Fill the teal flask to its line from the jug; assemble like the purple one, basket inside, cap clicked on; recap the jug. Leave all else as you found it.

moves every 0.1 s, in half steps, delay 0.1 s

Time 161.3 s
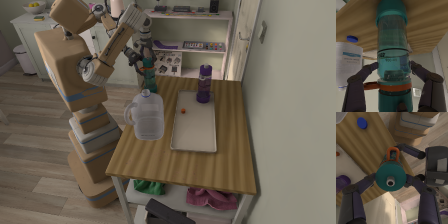C540 R468653546500600500432500573058t500460646i500535646e460574490 L467671545570555454556499583065t500545646i500463646e389606618

R497496499500514500500
R497496499500514500500
R497496499501514502500
R497498499500496500500 L497494499500500500500
hold
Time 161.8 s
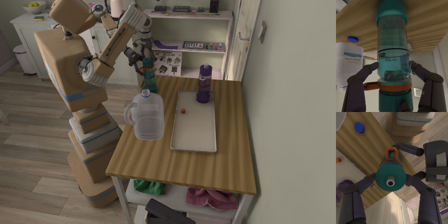C540 R468654546500600499438500578058t500460646i500535646e461575491 L467671545569555453557499582065t500545646i500464646e389606619

hold
L497496499
L497496499499496498500
R497498499500508500500
R497498499502518499500
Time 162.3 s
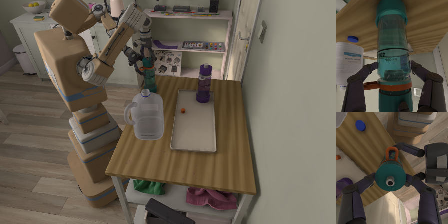C540 R468654546500600499435501576058t500460646i500535646e460575491 L467671545569554453557499582065t500545646i500464646e389606619

R499498498503528501500
R499498498501534502500e498500501 L498494501500496500500
R497498499499492498500e496500506 L497496499500496500500
hold
hold
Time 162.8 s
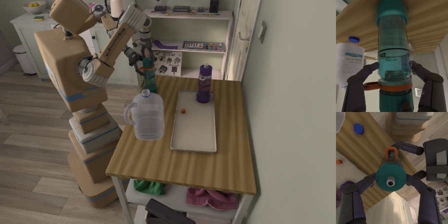C540 R468654546501600499438501579058t500460645i500535646e460575491 L467671544569554452558499582065t500546646i500464645e389606619

hold
hold
Rt500529493i500456482
Rt500523497i500463490
Rt500500505i500493504
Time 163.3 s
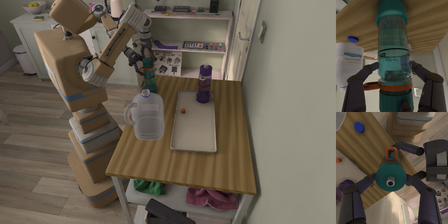C540 R468654546501600499439501579058t500460645i500535646e461575491 L467671544569554453557499582065t500546646i500464645e389606619

Rt500478504i500519505
Rt500470500i500538499
R497502499500502500500t500473497i500537497
hold
R497496499t500493498i500511497
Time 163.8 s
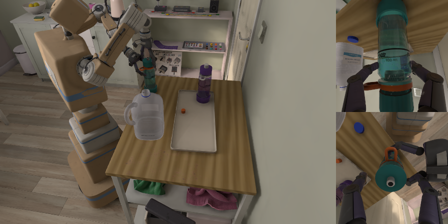C540 R468654546501600499440501580118t500430647i500565649e461575491 L467671544570554453556499583065t500546646i500464646e389606619

Ri500510496
Rt500497499i500510496
Rt500498499i500511496
R496492500502502499500t500500499i500511496
R498478501504506498500t500501500i500512495e488486495 L497496499
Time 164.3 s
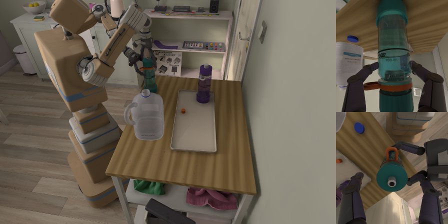C540 R468654545501600499440501580126t500425646i500570648e461575491 L466671545570554453556499583065t500546646i500464646e389606619

R504460498510514493500t500501500e481476481
R513446491519530484500i500511495e489474456
R527444479527546477500i500501500
R542454467534554474500i500495502
R551474456535552471500t500507500i500485503
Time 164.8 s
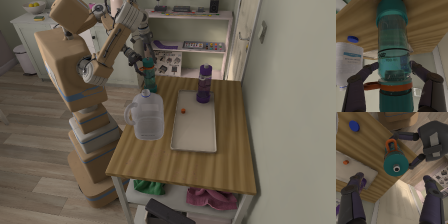C540 R473643543516598513463493593126t500426646i500581644e459570481 L466671544570554453556499583065t500546646i500464646e389606619

R558504438525538474500t500513500i500483502
R563532425512522476500t500512500i500486501e528520432
R564556415494506480500t500509500i500488500e529528447
R562566412482494487500t500505500i500488500e532536461
R562570412476490492500t500504500i500488500e534540469
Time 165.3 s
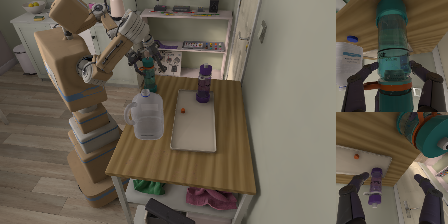C540 R491649524540590519482487598102t500440646i500559647e466573460 L467671544570555453556499583065t500546646i500464645e389606619

R563572409472490494500t500504500i500488500
R562570410474494498500t500506500i500488500
R562570412479500502500t500508500i500488500
R561576417485508506500t500509500i500488500
R556580426491516509500t500509500i500488500e526552480
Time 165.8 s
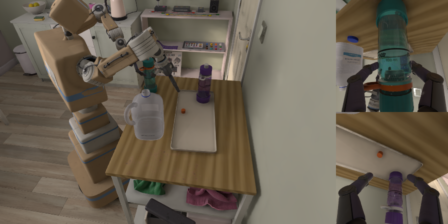C540 R509670500540592502477508597076t500449646i500542647e475586450 L467671544570555453556499583065t500546646i500464646e389606619

R544584441500528513500t500508500i500494500e525556483
R531580459510536515500t500508500i500495500e525566483
R516566478514534513500t500508500i500496500e520560485
R506542490512526510500t500512500e512542489
R501518497507514505500t500505499i500490498
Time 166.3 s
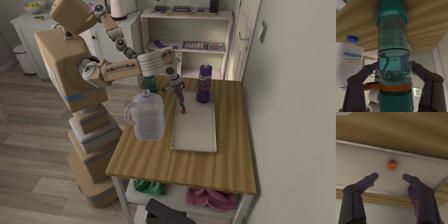C540 R518691488527596498502502600053t500462646i500532647e481602444 L467671544570555454556499583065t500546646i500464646e389606619

Rt500501500i500499500
Rt500506499i500492498
Rt500517497i500480494
Rt500501500i500502500
Rt500497501i500508502
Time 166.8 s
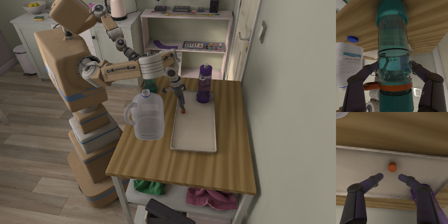C540 R518693488526597499506500600025t500476644i500517643e481604443 L467671544570555453556499583065t500546646i500464646e389606619

R495496503 Li500550478
R495494503t500498501
hold
hold
R497512499
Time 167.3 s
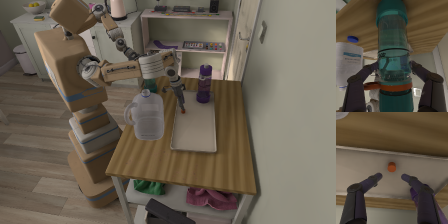C540 R518692488526597499506500600043t500469646i500530647e481604443 L467671544570555453556499583065t500546646i500464646e389606619

R497526499e509528504
R497530499e510530506
R497524499e507520505
R496518500
R496514500t500505500i500495500
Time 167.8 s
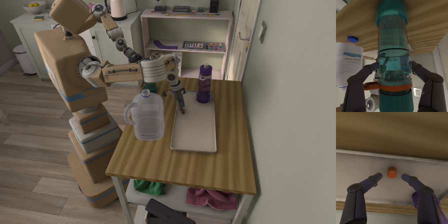C540 R518699488525597499506500600043t500470646i500530647e483609444 L467671544570555453556499583065t500546646i500464646e389606619

R498508501
R498504501t500505500i500495500
Rt500505500i500495500
Rt500505500i500495500
Rt500505500i500495500
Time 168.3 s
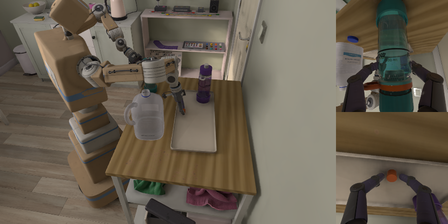C540 R518702488526597499506500600030t500476646i500524647e483610444 L467671544570555453556499583065t500546646i500464646e389606619

Rt500505500i500495500
Rt500505500i500495500
Rt500505500i500495500
Rt500507498i500490497
Rt500519491i500472486
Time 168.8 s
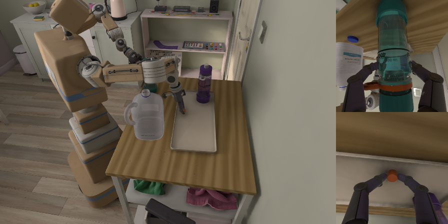C540 R518701488526597499506500600020t500482647i500519647e483610444 L467671544570555453556499583065t500546646i500464646e389606619

Rt500529483i500458473
Rt500531481i500456470
Rt500531482i500455470
hold
hold
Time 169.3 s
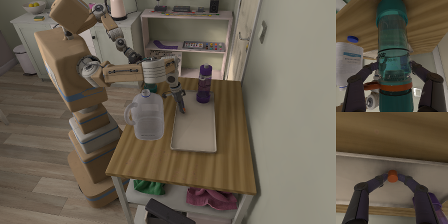C540 R518702488526597499506500600016t500485645i500518646e483610444 L467671544570555453556499583065t500546646i500464646e389606619

R496480502
R494462505499498498500
R488444515500492500500
R480430526500484500500
R472416541500476500500
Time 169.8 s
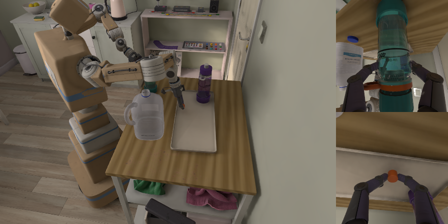C540 R516693490526597500502500600016t500485645i500518646e482607443 L467671544570555453556499583065t500546646i500464646e389606619

R463406555500470500500e488444529
R458404562498466501500e483434536
R457404565498462501500e475426540
R455402566500462500500e473432539
R455404566500464500500e470438538
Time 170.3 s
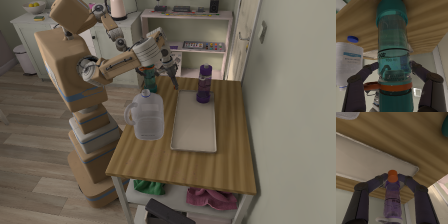C540 R507669506525597507471500596016t500485645i500518646e478592449 L467671544570555453556499583065t500546646i500464646e389606619

R451406566500464500500e462436540
R446410566500462500500e459440539
R437420566501460502500e464452539
R427432572501458502500
R419450573500458500500
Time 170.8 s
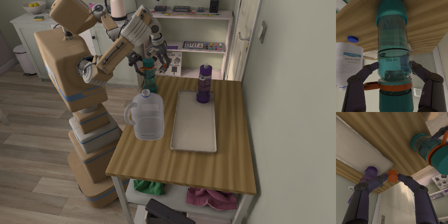C540 R492646524521597516440500580016t500485645i500518646e467575459 L467671544570555453556499583065t500546646i500464646e389606619

R411464573500458500500
R417478565501460502500
R425488559501464502500
R444498544501470502500
R461504529500476500500
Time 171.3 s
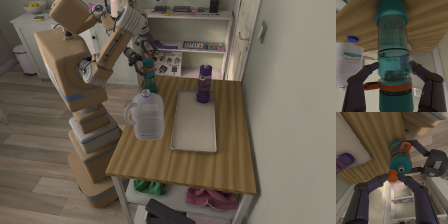C540 R471639542514597522415501553016t500485645i500518646e461570470 L467671544570555453556499583065t500546646i500464646e389606619

R478504514
R491500505501496502500
hold
hold
hold
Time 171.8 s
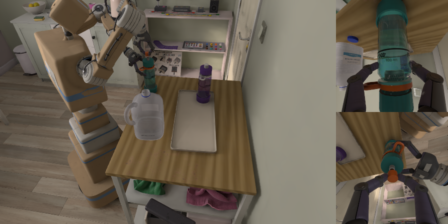C540 R468640545512597523411500546016t500485645i500518646e461570473 L467671544570555453556499583065t500546646i500464646e389606619

hold
R496498497
hold
R497498499
hold
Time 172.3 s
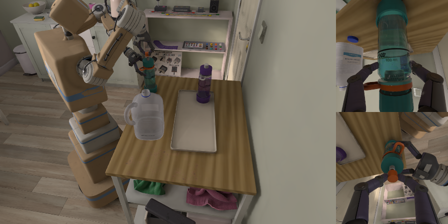C540 R468640544512597523411500546016t500485645i500518646e462570473 L467671544570555453556499583065t500546646i500464646e389606619

hold
R497500499
R499502498
R497508499
R497516499
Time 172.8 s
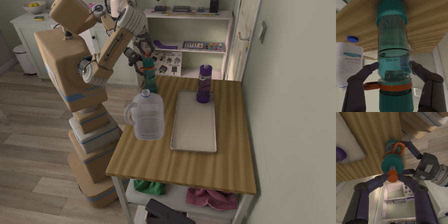C540 R468641544512597523411500546016t500485645i500518646e462570473 L467671544570555453556499583065t500546646i500464646e389606619

R497518499
R496516500
R496518500
R497520499
R497518499
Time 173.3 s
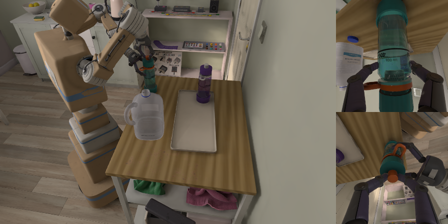C540 R468647544512597523411500546016t500485645i500518646e464572473 L466671544570555453556499583065t500546646i500464646e389606619

R497516499
R497516499
hold
hold
R497506499t500516493i500475489
